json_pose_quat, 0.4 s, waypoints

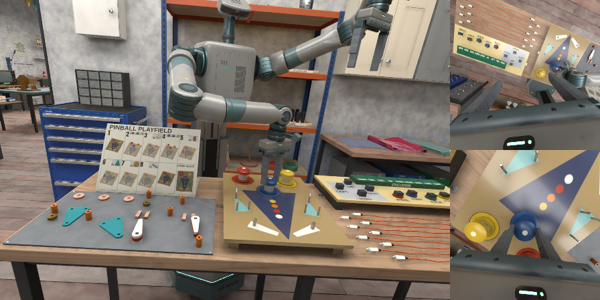R 525 -27 87, 0 0 -100, 8 -100 0, 57. L 632 231 533, 0 0 -100, 0 -100 0, 128. Base. Camera 1130 -598 452, -82 48 -30, 48 87 7
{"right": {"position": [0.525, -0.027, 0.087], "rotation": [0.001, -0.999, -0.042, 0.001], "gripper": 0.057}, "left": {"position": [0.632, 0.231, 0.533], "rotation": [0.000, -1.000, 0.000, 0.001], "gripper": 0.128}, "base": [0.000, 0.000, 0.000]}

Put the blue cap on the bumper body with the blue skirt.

{"right": {"position": [0.525, -0.027, 0.086], "rotation": [0.002, -0.999, -0.042, 0.002], "gripper": 0.070}, "left": {"position": [0.631, 0.232, 0.533], "rotation": [0.000, -1.000, 0.000, 0.000]}}
